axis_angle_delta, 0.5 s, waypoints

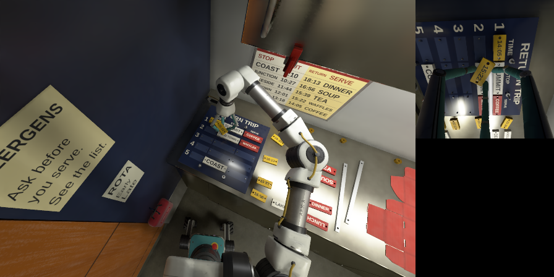R 662 -27 72, -1 0 -100, 61 -79 0, 39, tips 0 -29 199, 20 14 198, -20 14 198. Base. Camera 215 1 821, 45 5 -89, 10 -99 0

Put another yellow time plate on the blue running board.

position: 1.7 5.7 -3.0; rotation: 0.00 -0.01 1.00 31.6; gripper: 2.4; thumb: 0.0 0.9 -0.2; index: -0.4 -0.6 -0.1; middle: 0.4 -0.7 -0.1
base: 0.0 0.0 0.0
